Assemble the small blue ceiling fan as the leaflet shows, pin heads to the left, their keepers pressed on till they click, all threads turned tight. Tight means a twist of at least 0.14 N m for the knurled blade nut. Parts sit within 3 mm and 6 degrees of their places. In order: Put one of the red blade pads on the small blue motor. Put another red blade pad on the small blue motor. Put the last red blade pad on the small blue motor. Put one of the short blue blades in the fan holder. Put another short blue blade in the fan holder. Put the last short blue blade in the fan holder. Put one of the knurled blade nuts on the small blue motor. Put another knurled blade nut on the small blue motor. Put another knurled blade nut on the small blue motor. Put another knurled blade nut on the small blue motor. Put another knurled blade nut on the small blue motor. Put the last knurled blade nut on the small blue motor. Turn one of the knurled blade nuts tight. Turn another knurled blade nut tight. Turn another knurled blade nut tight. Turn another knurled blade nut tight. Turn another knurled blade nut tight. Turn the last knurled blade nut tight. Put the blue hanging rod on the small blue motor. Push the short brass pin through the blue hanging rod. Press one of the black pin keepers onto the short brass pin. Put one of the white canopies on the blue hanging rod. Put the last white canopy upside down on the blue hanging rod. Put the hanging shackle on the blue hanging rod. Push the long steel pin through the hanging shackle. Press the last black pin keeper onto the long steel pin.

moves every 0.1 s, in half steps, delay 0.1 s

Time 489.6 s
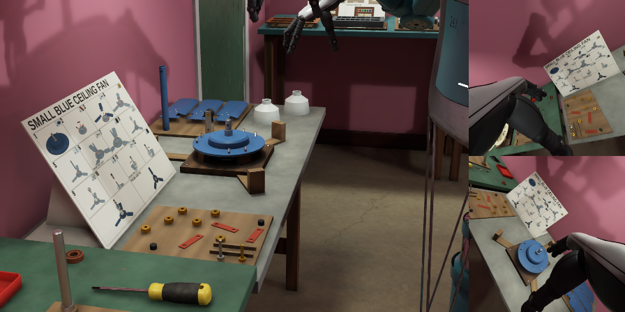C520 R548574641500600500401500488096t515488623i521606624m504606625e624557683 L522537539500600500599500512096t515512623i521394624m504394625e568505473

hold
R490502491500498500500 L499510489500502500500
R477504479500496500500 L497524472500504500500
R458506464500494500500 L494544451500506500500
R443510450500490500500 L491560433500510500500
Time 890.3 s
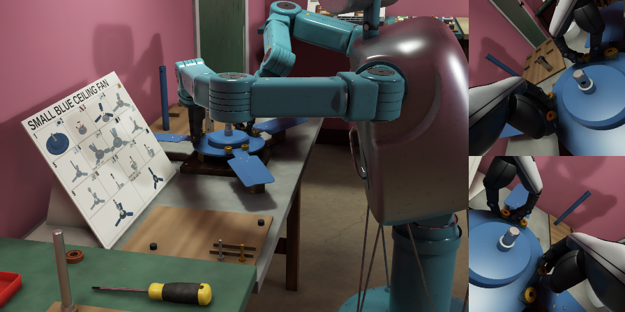C520 R504631659500600500423500564011t512534624i524559625m506560625e535567713 L472631641500600500514500401020t515471624i524436626m506436625e497579550

R499500502501492498500t500499500i500501500m500501500 L500500500500492500500
R499500502500482500500t500499500i500502500m500502500 L500500500500482500500
R500500500500466500500t501499500i500502500m500502500 L500500500500466500500
R500500500500444500500t501499500i500502500m500503500e532496544 L500500500500444500500e502464499
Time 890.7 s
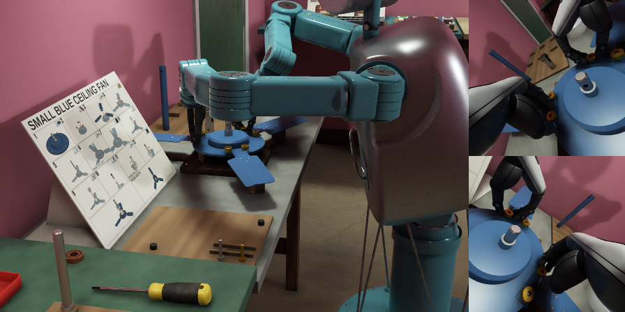C520 R504631660500600500415500553015t512531624i525561625m506562625e537567717 L472631641500600500528500404020t515471624i524436626m506436625e497577549

R500500500500428500500 L500500500500428500500
R500500500500420500500t500499499 L502500501500420500500
R500500500500418500500e557510565 L501500502500418500500
R499500502498416499500 L499500502500418500500
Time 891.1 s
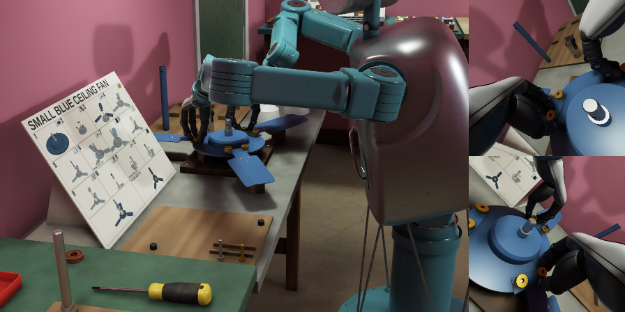C520 R504631660500600501400500500018t513530624i525563625m506564625e547568729 L472631641500600500574500433020t515471624i524436625m506436625e497571553

R500500500498426501500e550504544 L500500500500426500500
R500500500498458501500t501500501i499501500 L500500500500456500500
Rt502500501
Rt502499501
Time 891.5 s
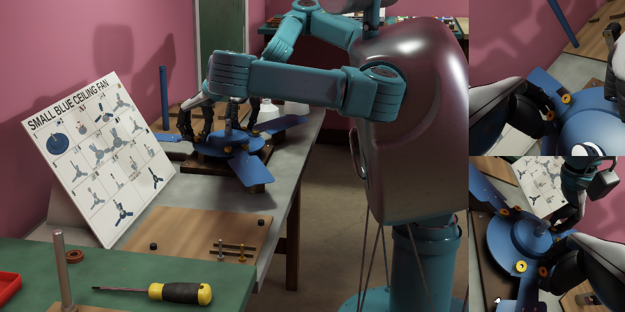C520 R504631660500600500406500466019t513530624i524563625m506564625e554568735 L472631641500600500593500462020t515471624i524436625m506436625e497570559

R500500500500500500500i500501500
hold
Rt501500500
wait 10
Rt500505500i500495500m500495500
hold
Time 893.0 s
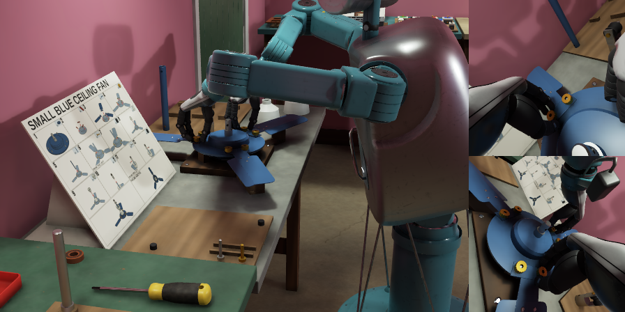C520 R504631660500600500406500466018t515530624i524563625m506563625e554568735 L472631641500600500593500462020t515471624i524436625m506436625e497570559

Rt500505500i500495500m500495500
Rt501506498i499498499m500498498
Rt501514495i499495498m500494497
Rt502518493i498493497m499493496
hold
R498500499500502500500t502518493i498492497m499492496 L500500500500502500500
R498498499500506500500t502520493m500491496 L500500500500506500500
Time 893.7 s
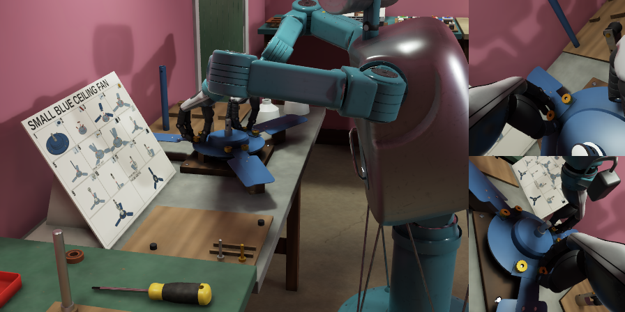C520 R504631660500600500406500466010t515534624i523559625m506560625e554568735 L472631641500600500592500462020t515471624i524436626m506436625e497570559

R498498499500512500500t503521492i499491497 L500500500500510500500
R498498499500528500500t503523491i499490496m500489495 L498500499500528500500e501498480
R498498499500552500500m500490496 L498500499500554500500
R498500499500572500500t504521492i498491497 L498500499500570500500
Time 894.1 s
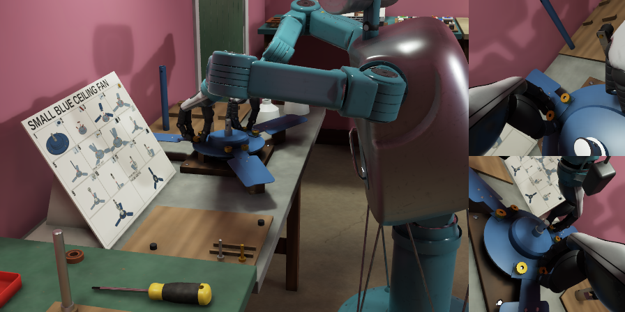C520 R504631660500600500402500481010t513534624i524558624m506560624e550568732 L472631641500600499585500448020t515471624i524436626m506436625e497570555

R498500501500580500500e445490442 L500502500501578498500
R499498502502582501500t508519494i498494498 L500500500501582498500
R499500502502582501500t510518494m499490496 L498500499502580501500
R501500498500578500500t510516495i498494498m499493497 L498500499502576501500
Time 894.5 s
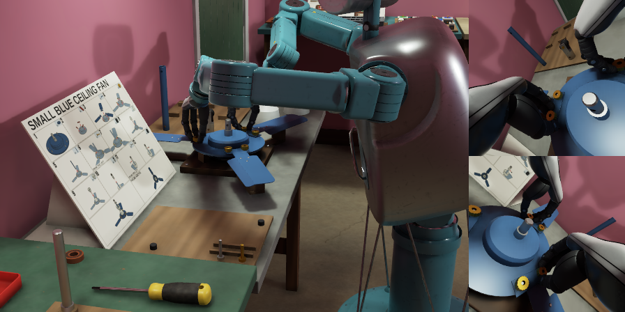C520 R504631660500600500407500538009t509535623i524559625m507559625e539567719 L472631641501600499543499410020t515471624i524436626m506436625e497575549

R498498499500554500500t511515495i498494498m499495497e471498455 L500500500502554501500e498522506
R500500500t510513496i498495498m499494497
hold
Rt509515495i498495498m500492497
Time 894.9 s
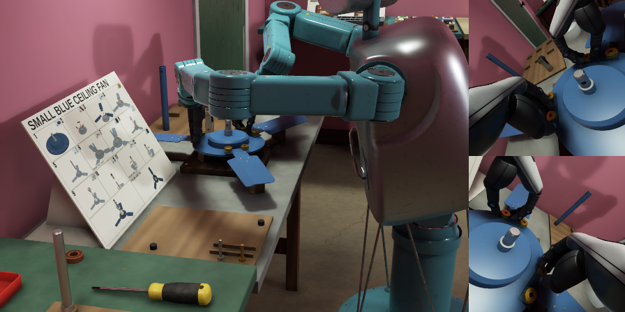C520 R504631659499600500424500564010t512534624i524558625m506560625e535567713 L472631641500600501514501401020t515471624i524436626m506436625e497578550

Rt507513496m500493497
R499500504501498498500t503506499i499498500m500497499
R499500504501496498500t500499500i500501500m499500500 L500500500500494500500
R499500502500486500500t500499500m500501500 L498500499500484500500
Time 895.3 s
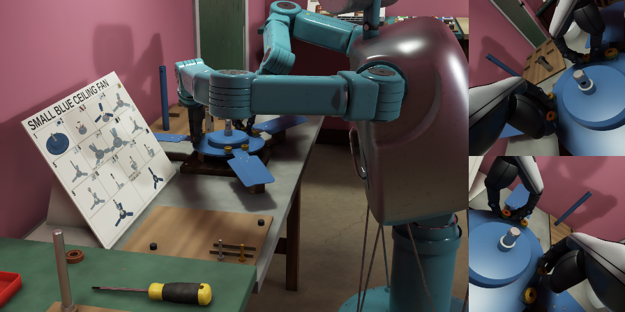C520 R504631660500600500423500563012t512533624i524559625m506561625e535567714 L472631641500600501515500401020t515471624i524436626m506436625e497578549

R501502502500474500500t501499500i500502500m500502500 L498500499500474500500
R501502502500454500500t501499500i500502500m500503500 L500500500498456499500
R500500500500436500500 L502500501498436499500
R500500500500424500500t500499499e548502560 L502500501500424500500
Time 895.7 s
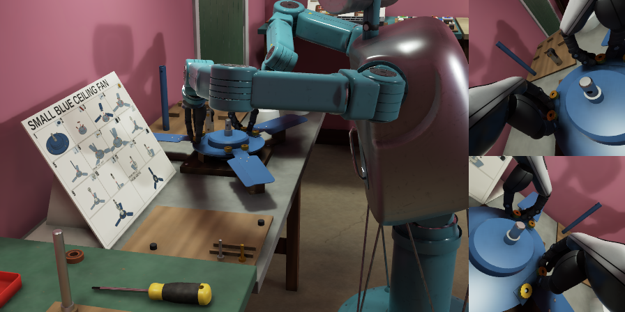C520 R504631660500600500404500529017t513530624i524562625m505564625e540567721 L472631641500600499552499414020t515471624i524436625m506436625e498572549

R500500500500420500500 L500500500500420500500
R500500500500418500500 L500500500500418500500
R500500500498418499500t500501500e556506552 L499500502500418500500
R500498500498440499500t501500501i500501500 L499500502499440502500
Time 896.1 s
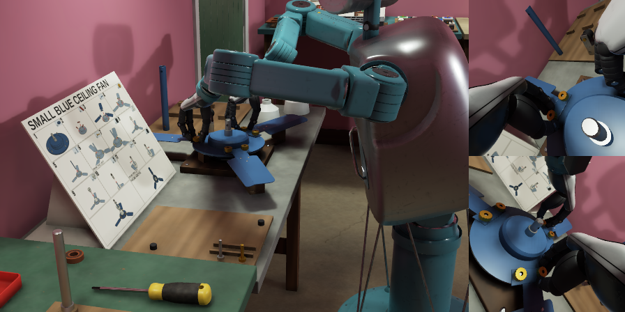C520 R504631660500600501403500477018t513530623i524562625m505564625e551568733 L472631641501600500587500452020t515471624i524436625m506436625e498568557

Rm501500500 L500498500499474502500
Rt502499500i500502500
Rt502499500 L500500500
Rm500501500 L501500502500500500500
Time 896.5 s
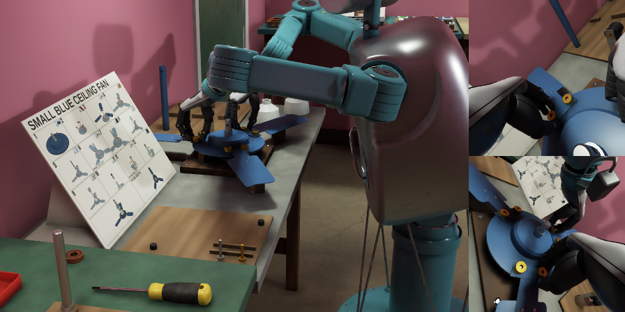C520 R504631660500600500406500467019t514529624i524564625m506564625e554568735 L472631641500600500593500462020t515471624i524436626m506436625e498568559

hold
Rt500503500i500497500m500496500 L500500500
Rt500504500i500496500
Rt500504500m500495500
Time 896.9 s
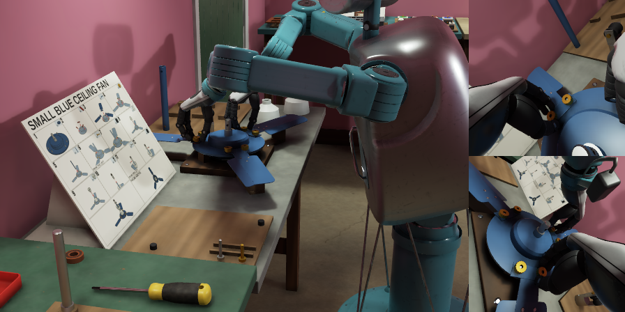C520 R504631660500600500406500467016t515531624i524562625m506561625e554568735 L472631641500600500593500462020t515471624i524436626m506436625e498568560

Rt500501500i500501500m500499500
R500502500t501510497i499497499m500495498
Rt502519493i498492497m499492495
Rt503523492i498490497m499490495
Rt502522491i498490496m499489495
R498498499500502500500t503524490i498489496m500489495 L500500500500504500500
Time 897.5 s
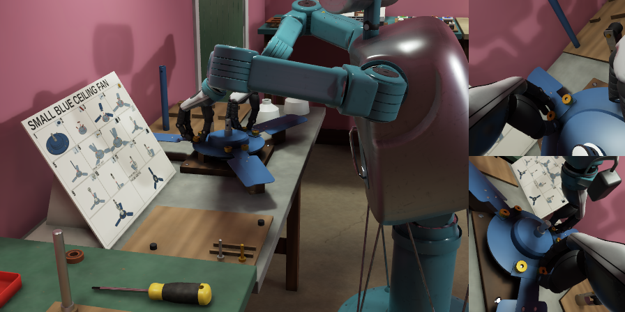C520 R504631660500600500406500467010t515534624i523559624m506559624e554568735 L472631641500600500593500462020t515471624i524436626m506436625e498568560

R498498501500510500500t503525490m500488495 L500500500500510500500
R498498499500522500500t503524490m500489495 L500502500500522500500
R498500499500546500500 L500502500501546498500e500502469
R498500501500566500500t504522491i498491497m499490495 L500500500501566498500
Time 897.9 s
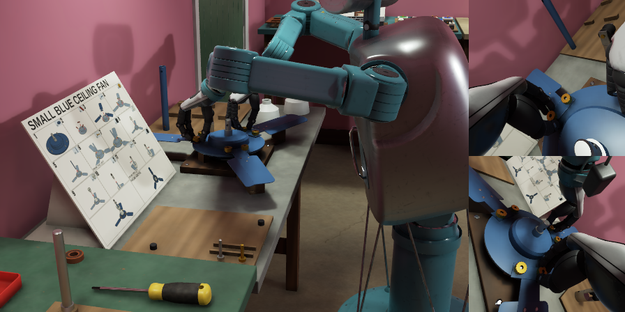C520 R504631660501600500402500478010t514534623i523559624m506559625e550568733 L472631641500600500587500451020t515471624i524436625m506436625e498568556

R498500501502578501500t505519493i499493498m499490496e445488442 L499500498500576500500
R499500502502582501500t507519493 L498500499500580500500
R500500500500582500500 L498500499502580501500
R498500499500580500500t509517494i498492497m500494497e452500433 L498500499502580501500
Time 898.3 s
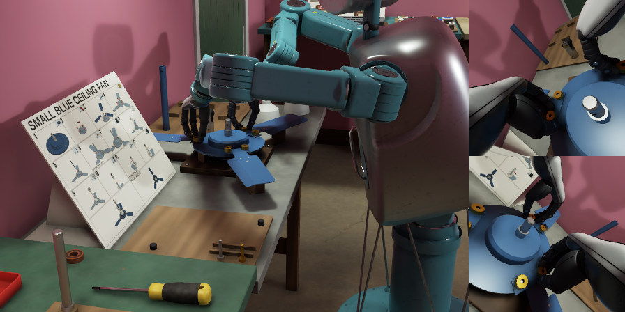C520 R504631660500600500406500534008t510535623i524559625m505557624e540567720 L472631641500600499547499412020t515471624i524436626m506436625e498572549

R499498498502562501500t510515495m501495498 L498500499500562500500
R498498499502532501500t511515496i498493498 L500500500500532500500
R499500502t510514496i498494498m500493497
hold
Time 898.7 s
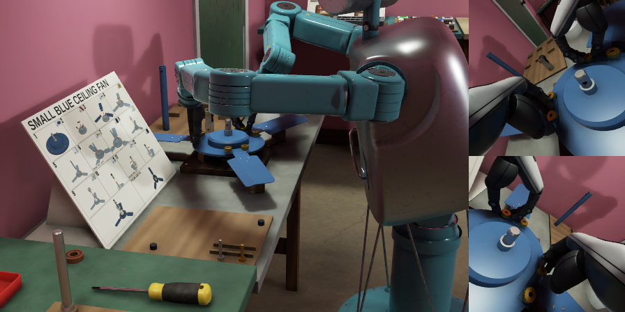C520 R504631660500600500424500565010t511534623i525559625m507559625e535567713 L472631641500600500513500401020t515471624i524436626m506436625e497577550

hold
R500500500500498500500t505507498i499497499m500497499 L500502500500498500500
R500500500500494500500t499500500i501500500m501500500 L500500500500492500500
R500502500500484500500t500499500i500501500m500501500 L500500500500482500500
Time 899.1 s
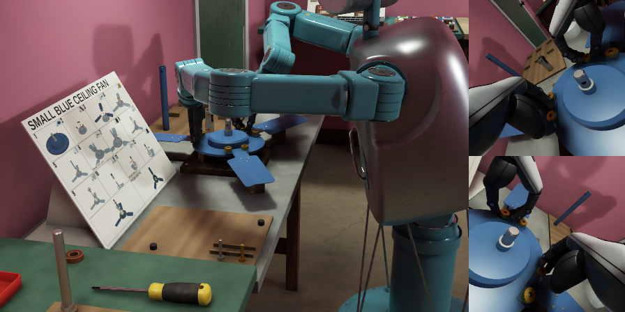C520 R504631660500600500421500562012t511532624i525560625m507560625e535567714 L472631641500600500518500402020t515471624i524436626m506436625e497577550

R500502500500470500500t500499500i500501500m500502500 L500500500500472500500
R500500500500450500500t501499500i500502500m500503500 L500500500500452500500
R500500500501432498500t501498500i500503500m500503500e541496554 L500500500500432500500
R500500500500424500500i500502500 L501500502500422500500e504470518
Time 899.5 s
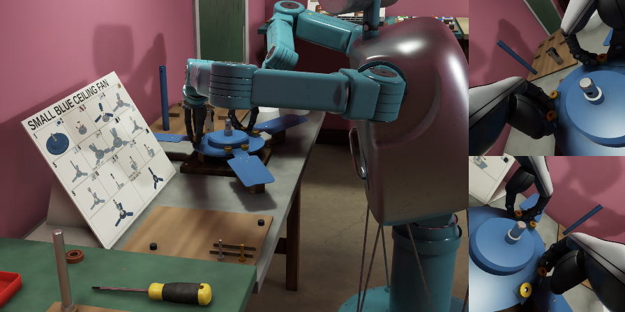C520 R504631660500600501403500526017t511530624i525563625m506563625e541567722 L472631641500600500554500416020t515471624i524436625m506436625e498571550

R500500500498420499500 L501500502500420500500
R499502502498418499500m500501500 L499500502500418500500
R499500502498422499500t502500500e553508549 L500500500500420500500
R500498500499448502500i499501500 L500500500500448500500
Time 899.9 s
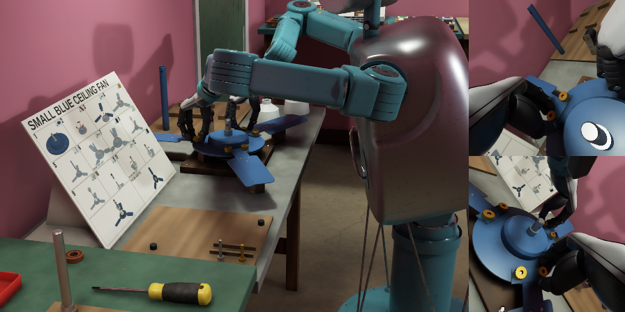C520 R504631660500600501403501475018t512530624i525563625m506564625e552569734 L472631641500600500589500454020t515471624i524436625m506436625e498568558

Rt502499500 L500500500500480500500
R500500500498496499500t502499500 L500498500500496500500
R500500500
hold
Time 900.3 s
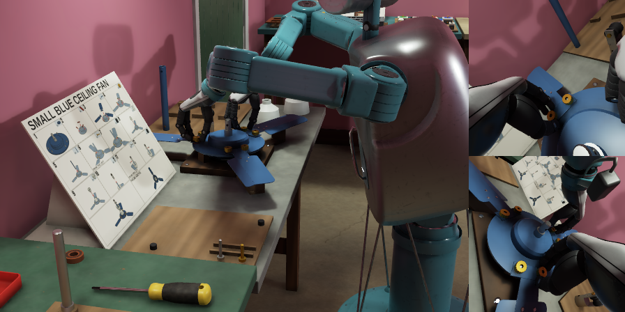C520 R504631660500600500406500466020t515529624i524564625m506564625e554569735 L472631641500600500593500462020t515471624i524436626m506436625e498568560

hold
hold
Rt500504500i500496500m500495500
hold
Rt500503501i500496500
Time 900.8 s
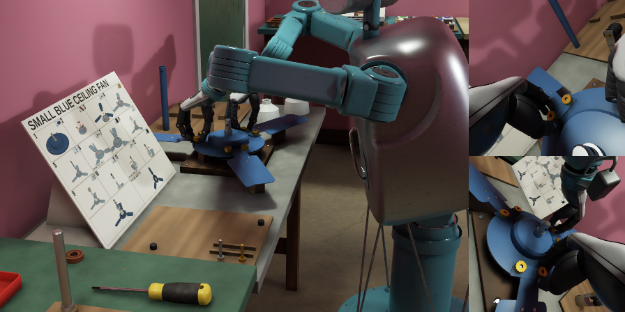C520 R504631660500600500406500466015t515531624i524561625m506561625e554569735 L472631641500600500592500462020t515471624i524436626m506436625e498568560

Rt501502499i500499499m500499499
Rt502513496i499495498m499494497
Rt503523491i498490496m499490495
Rm499490495
R498500499500502500500t502517494i499492498m500492497
R498500499500506500500t502519493i498491497m500491496 L498502499500504500500
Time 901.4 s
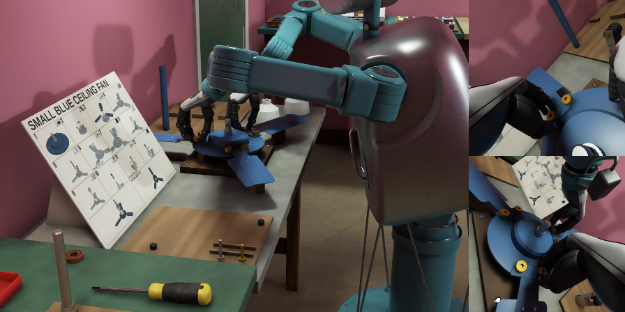C520 R504631660500600500406500466010t515534623i524559624m506559624e554569735 L472631641500600500592500462020t515471624i524436626m506436625e498568560

R498498499500510500500t502522492i498490497m500490496 L498502499500512500500
R498500499500526500500t503524490i498489496m500489495 L499500498500526500500e501496480
R498500499500550500500t503524491 L500500500500550500500
R500500500500570500500t504522492i498490497m499490496e453488452 L500500500500568500500
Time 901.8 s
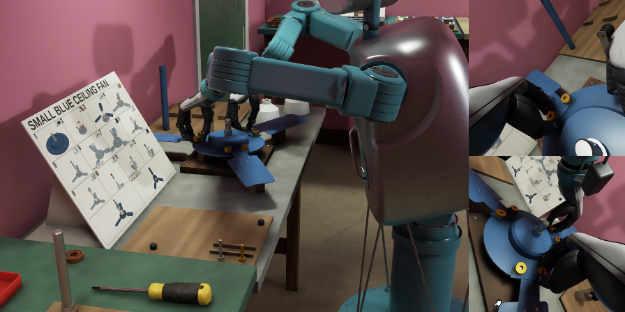C520 R504631660500600500402500480010t514534623i524558625m507559625e550568732 L472631641500600500586500449020t515471624i524436626m506436625e498568556

R498500499500580500500t505520493i498492497 L499502498500578500500
R499500502502582501500t507519494i498493498m499490496 L501500498500582500500
R499500502501582498500t509517495i498494498 L500500500502580501500
R499500498500578500500t510514496i498494498m500494497e452500431 L498500501502578501500
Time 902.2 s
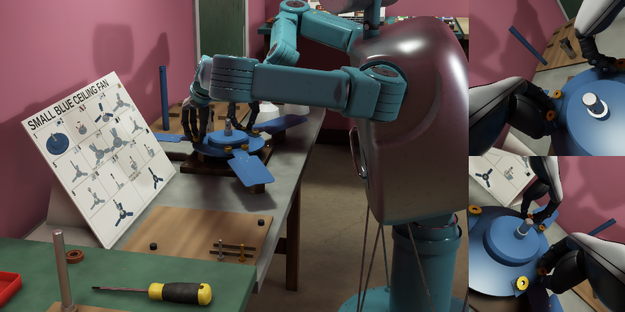C520 R504631660500600500407500537008t509535623i525558625m506557625e539568720 L472631641500600499544500410020t515471624i524436626m506436625e498573549

R499500498502556501500t511512497i498495498m500496498 L498500499500556500500
Rt512510497m500496498 L500500500500526500500
R500500500500506500500i498497499
Ri498496499
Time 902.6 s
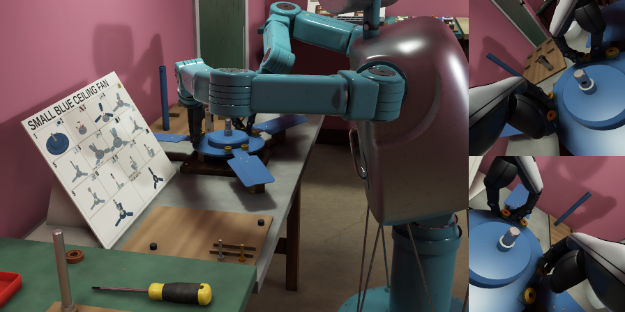C520 R504631660500600500423499564011t512533624i524558625m506559625e535567713 L472631641500600500513500401020t515471624i524436626m506436625e497577550

R500500500t507511497
Rt503505499i500497499m500498499 L500500500500498500500
R498500499501496498500t499500500i501499499m500501500 L500500500500496500500
R498500499501486498500t499499500i500500499 L500500500500486500500
